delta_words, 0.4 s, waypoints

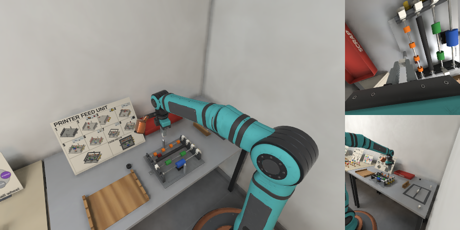R -60 666 698, 0 100 1, 44 1 -90, 17. Camera 793, -1 61 79, 100 1 0

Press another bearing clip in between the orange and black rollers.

R left 71 down 17 near 98 tipnear 1 ccw 9 close 17
